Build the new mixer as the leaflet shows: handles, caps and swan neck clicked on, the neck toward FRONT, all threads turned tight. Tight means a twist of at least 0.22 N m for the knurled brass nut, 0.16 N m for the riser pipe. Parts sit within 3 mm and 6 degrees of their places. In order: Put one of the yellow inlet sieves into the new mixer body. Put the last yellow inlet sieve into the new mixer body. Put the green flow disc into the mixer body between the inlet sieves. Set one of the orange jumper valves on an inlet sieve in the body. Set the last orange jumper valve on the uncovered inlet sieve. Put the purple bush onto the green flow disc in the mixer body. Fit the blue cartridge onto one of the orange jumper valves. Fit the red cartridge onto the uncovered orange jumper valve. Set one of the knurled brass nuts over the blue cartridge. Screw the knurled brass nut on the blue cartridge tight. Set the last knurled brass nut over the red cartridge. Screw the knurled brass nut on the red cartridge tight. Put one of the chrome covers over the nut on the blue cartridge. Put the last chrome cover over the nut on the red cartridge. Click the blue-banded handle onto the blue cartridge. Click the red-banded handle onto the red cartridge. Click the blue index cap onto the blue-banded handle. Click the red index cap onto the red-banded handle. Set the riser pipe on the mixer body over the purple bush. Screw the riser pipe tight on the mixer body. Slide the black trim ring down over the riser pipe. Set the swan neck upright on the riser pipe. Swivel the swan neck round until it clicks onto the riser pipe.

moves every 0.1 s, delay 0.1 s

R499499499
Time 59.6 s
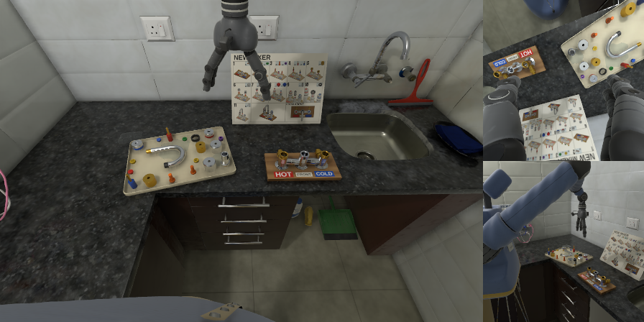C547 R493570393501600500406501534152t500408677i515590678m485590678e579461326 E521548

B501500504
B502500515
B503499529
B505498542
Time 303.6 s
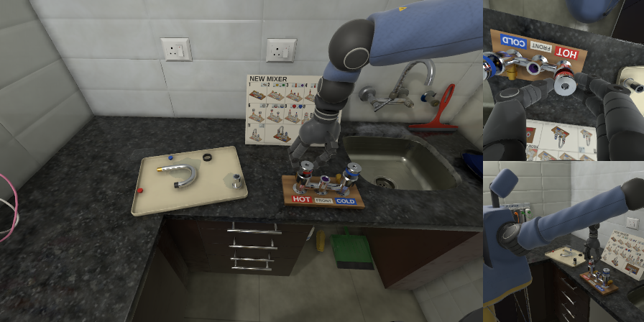C543 R551613371498600501401498490033t500472676i515529678m485528678e647492333 E494544

Rt500497499i500503499m500503499
Rt500495500i500505500m500505500
Rt500494500m500506500
Rt500496501
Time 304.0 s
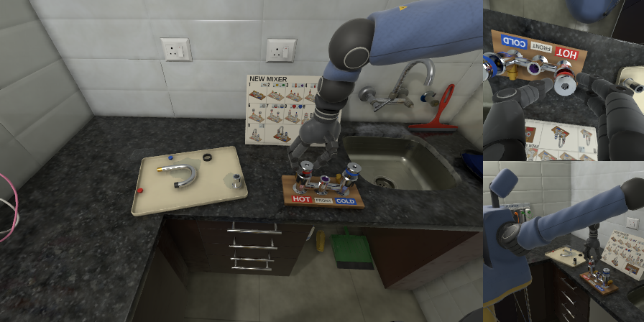C543 R551612371498600501401498490043t500467676i515533678m485532678e647492333 E494544

Rm500502500
hold
R499496499t500499500
R499491499
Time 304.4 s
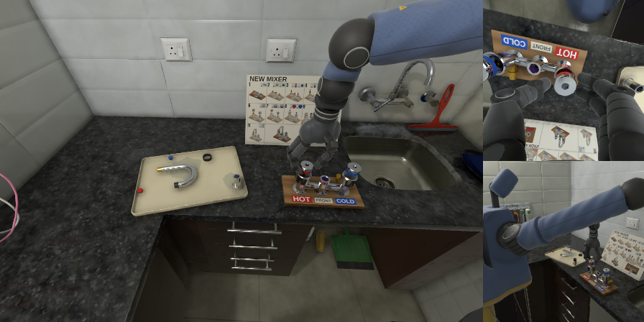C543 R551612371498600501401498490046t500465676i515534678m485534678e647492333 E494544

R497482499500498500500
R494473500500497500500e499487493
R486474503500492500500e491484499
R475484506500485500500e482487510
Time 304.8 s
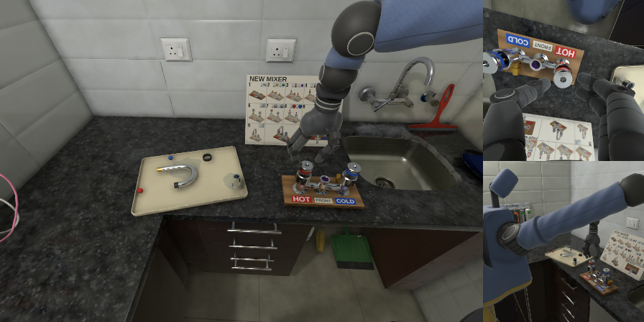C543 R548603372498600501401498484047t500464676i515534678m485534678e645486331 E494544

R463496510500478500500t500508500i500492500m500492500e470491523
R452505515500471500500t500511500i500488500m500488500e459493532
R445509517501466500500t500511500i500488500m500488500e451494536
R440511517501463500500t500511500i500488500m500488500e447496536
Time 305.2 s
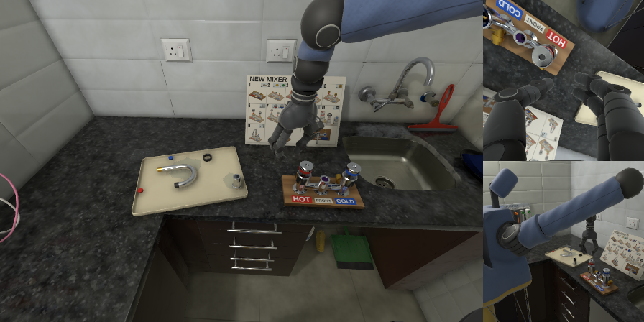C543 R529604377498600500416498445028t500474676i515524678m485525678e627481344 E494544

R439511516501462501500t500504499i500497499m500497499e444499534
R439511517501461501500t500515494i500489496m500489496e444500531
R439510517501461501500t500501500i500499500m500499500e443501528
R439511518501462501500t500511496i500491497m500491497e441502525
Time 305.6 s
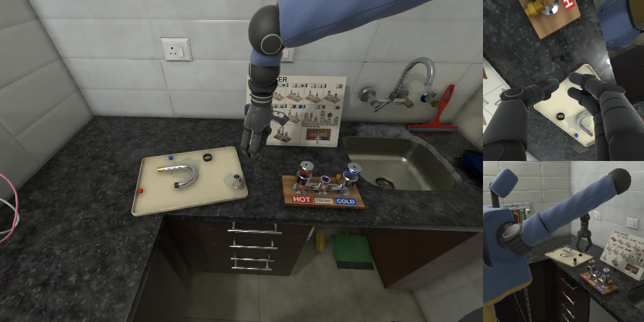C543 R503610385499600499460498408007t500485673i515515676m485516676e600480357 E494544

R439511518502462501500t500496503i500502502m500502502e440503521
R439510518502462501500t500505499i500496499m500496499e439503518
R439511517501462501500t500514494i500488496m500488496e438503515
R439511518502462501500t500501500i500499500m500499500e437504511
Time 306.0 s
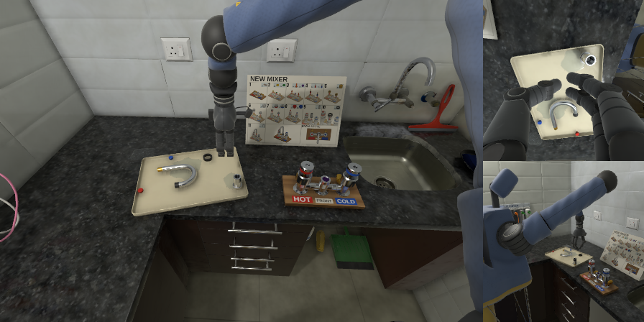C543 R477615392499600498516498401000t500490673i515511675m485512675e572480364 E494544

R439511518502461501500t500492504i500505503m500505503e435505508
R439511518502461501500e435506504
R439510518502462501500t500493503m500505502e434507501
R440511519502462501500e433509498
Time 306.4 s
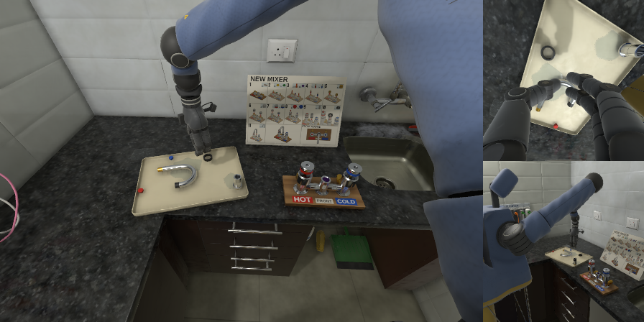C543 R451620400500600498568499426011t500482677i515516678m485516678e542481365 E494544

R441510518502463501500i500501500e434510495
R444509517502465501500e441517496
R452510515502470501500e456529503
R464513511502477501500e470533507
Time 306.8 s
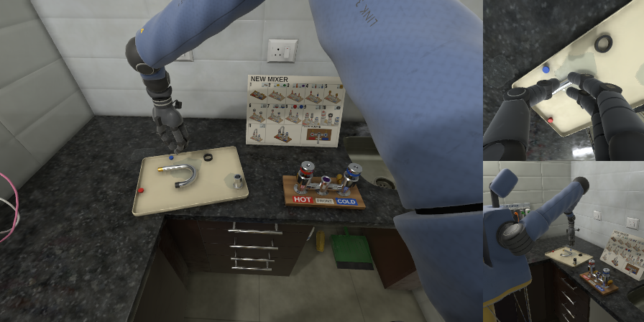C543 R428625407500600499595499469012t500482677i515516678m485516678e518488364 E494544

R478515508502485501500e481528507
R490513503501493500500e491522506
R497510500501498500500e499519507
R499506500e502516507
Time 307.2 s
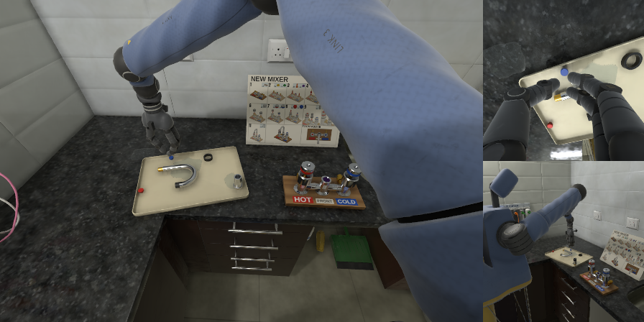C543 R421631409500600500599500484012t500482677i515517678m485516678e513497366 E494544

R501503500e502511505
R500501499
hold
hold
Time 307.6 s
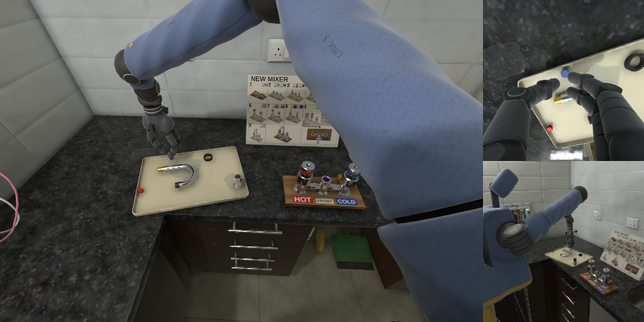C543 R421633409500600500599500483012t500482677i515517678m485516678e513500367 E494544

hold
hold
hold
hold
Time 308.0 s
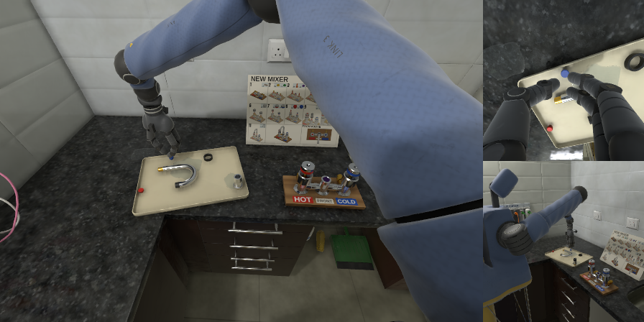C543 R421632409500600500599500483012t500482677i515517678m485516678e513500367 E494544

R502501499
R503504499
R503510499
R502513499
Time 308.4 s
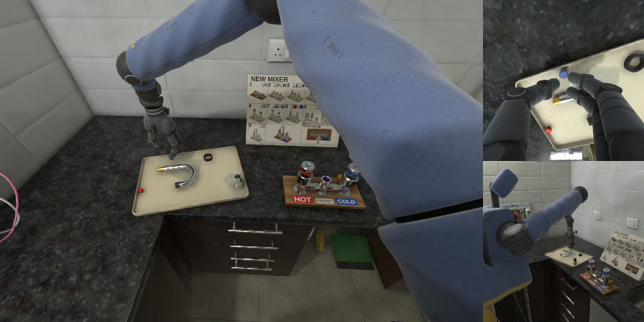C543 R422635410500600500599500483012t500482677i515517678m485516678e514501368 E494544

R501511499
R499507499
R499502499500499500500
hold
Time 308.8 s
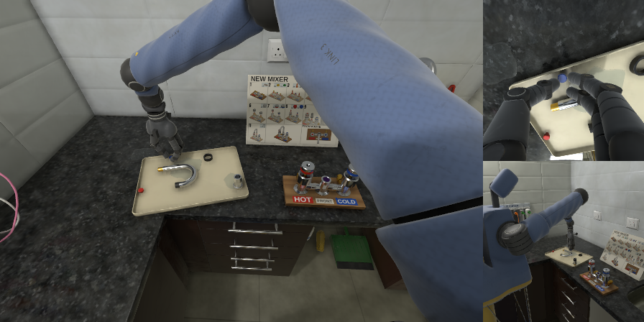C543 R423639409500600500599500484012t500482677i515517678m485516678e514503368 E494544

hold
Rt500504500i500496500m500496500
Rt500505500i500495500m500495500
Rt500505500i500495500
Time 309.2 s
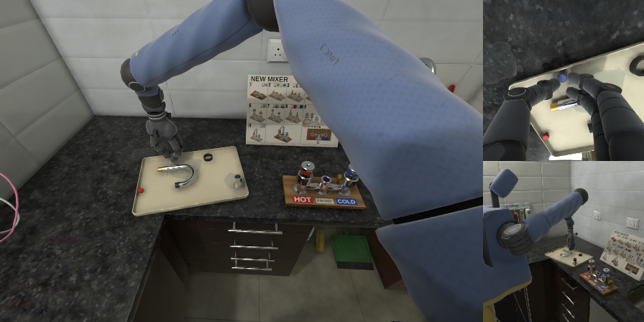C543 R423639410500600500599500484007t500485677i515514678m485514678e514503368 E494544

Rt500505500i500495500m500495500
Rt500505500i500495500m500495500
Rt500505500i500495500m500495500
Rt500503499i500497499m500498499
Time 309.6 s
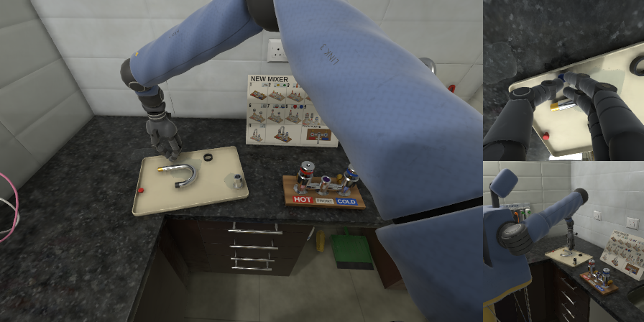C543 R423639410500600500599500484000t500490677i515509678m485509678e514503368 E494544

Rt500504498i500496498m500498499
hold
hold
hold
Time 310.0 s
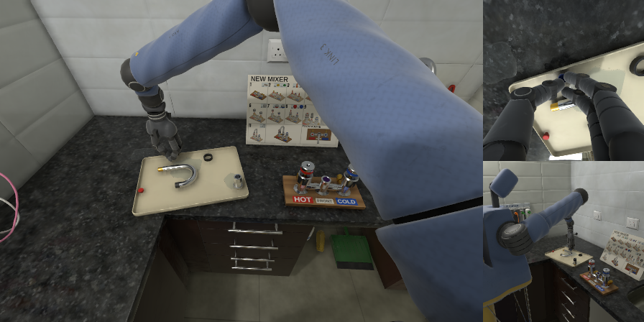C543 R423639410500600500599500484000t500491676i515510679m485507677e514503368 E494544

hold
R500494499
R503488498
R513483495
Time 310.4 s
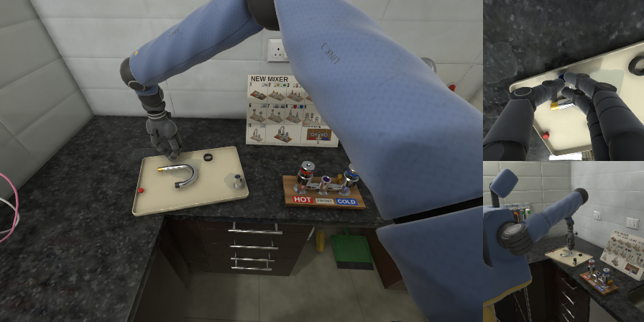C543 R423636409500600500599500484000t500491676i515510679m485507677e515502368 E494544

R524482492
R539483489
R551484486
R558484484
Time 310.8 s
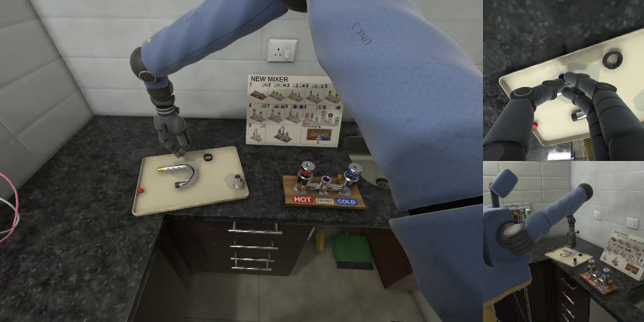C543 R436630406500600501599500484000t500491676i515510679m485507677e525495369 E494544

R560483483e557479498
R560483483e556480495
R559483483e557482492
R560483482e557484490
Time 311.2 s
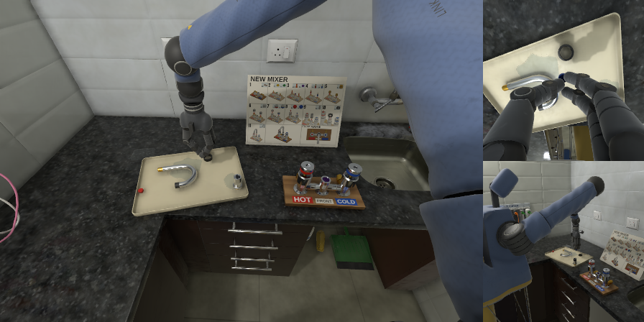C543 R465623399499600501599501484000t500491676i515510679m485507677e557484367 E494544

R561483482e557485487
R561483483e557485484
R561484483e557487482
R560483483e556488479
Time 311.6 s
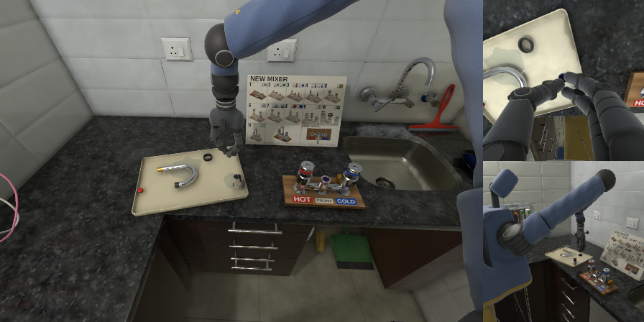C543 R491616392499600501599501484000t500491676i515510679m485507677e583476360 E494544

R561483483e556489476
R561483483e556491473
R561483483e556493470
R561483483e556496467
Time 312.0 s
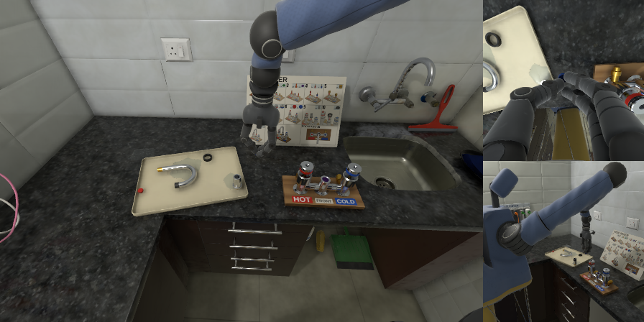C543 R515610386499600500599501484000t500491676i515510679m485507677e602473352 E494544

R561483484500499499500e555497464
R561483484e554499461
R561483483e553502459
R561483483e551505458
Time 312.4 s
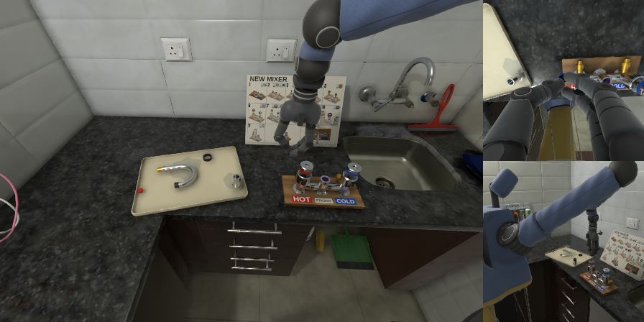C543 R541603380498600501599502485000t500491676i515510679m485507677e627471336 E494544

R560482483e550508456
R561482483e548511453
R560483483e545515453
R555485484e539517458
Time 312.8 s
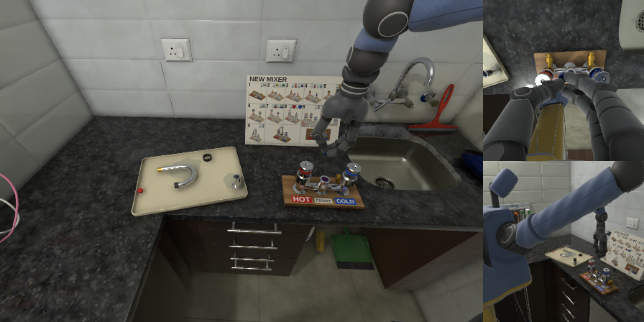C543 R567596373498600501599502485000t500491676i515510679m485507677e650474316 E494544

R548490487
R535501490e527526479
R523512493e521532493
R512516497e512524501
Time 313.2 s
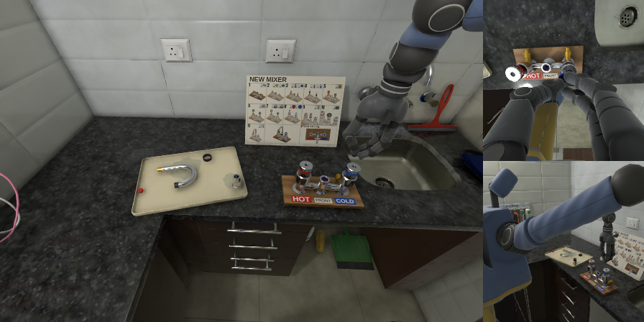C543 R586596368498600501599502485000t500491676i515510679m485507677e668487300 E494544

R505514499
R500508499
R499503498
R499501498
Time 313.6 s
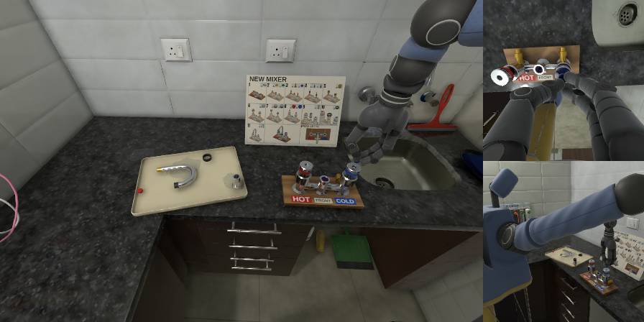C543 R587601368499600500599501485000t500491676i515510679m485507677e669490301 E494544

hold
hold
hold
hold
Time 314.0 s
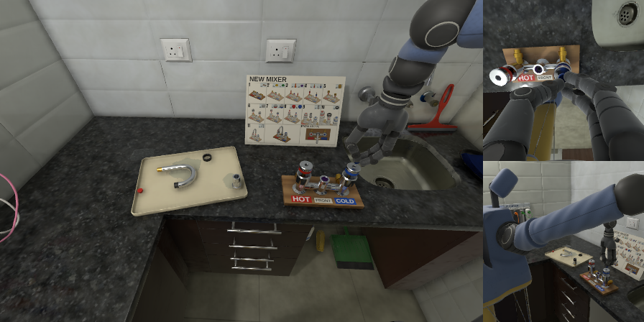C543 R587601368499600500599501485000t500491676i515510679m485507677e669490301 E494544

hold
R499498499
hold
hold
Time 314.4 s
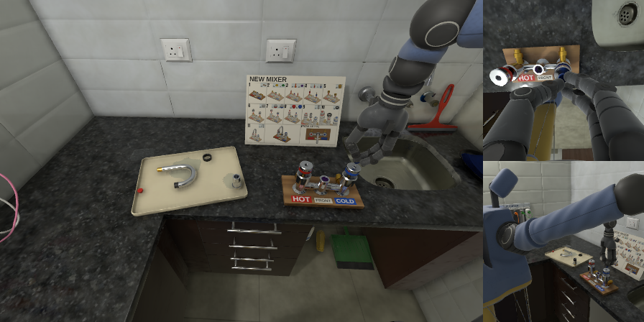C543 R587601368499600500599501485000t500491676i515510679m485507677e669490301 E494544

hold
hold
hold
R497502497e503508501
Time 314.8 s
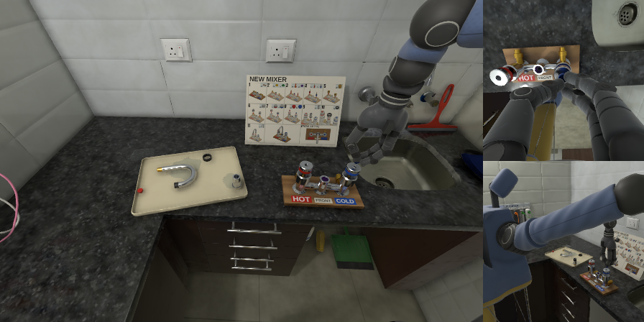C543 R587601368499600500599501485000t500491676i515510679m485507677e669490301 E494544

R497506495e505514502
R498507496e506516503
R499505498e506515502
R499504498e504512502
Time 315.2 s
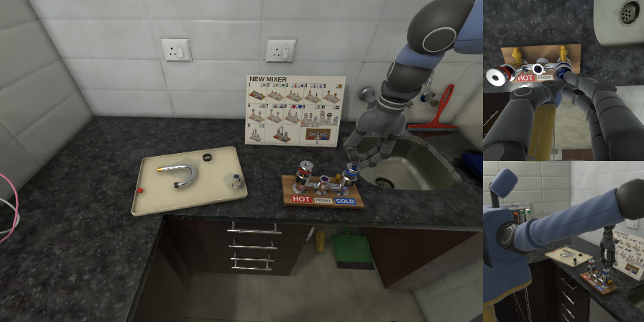C543 R587604367499600500599501485000t500491676i515510679m485507677e670495303 E494544

R499503498
R499502498
hold
hold
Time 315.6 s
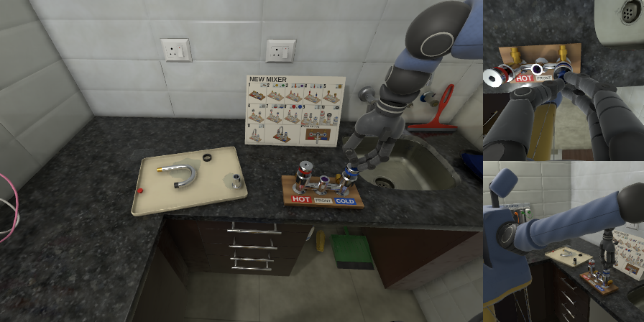C543 R587606367499600500599501485000t500491676i515510679m485507677e671496303 E494544

hold
R498501499
R498504499
R499506499
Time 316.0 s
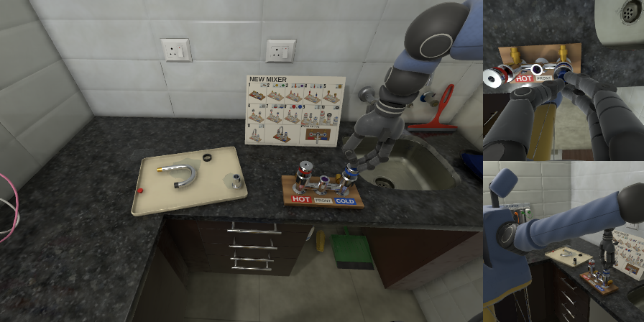C543 R587606367500600500599500485000t500491676i515510679m485507677e671497304 E494544

R499508499
R499511499
R500513498
R500515498
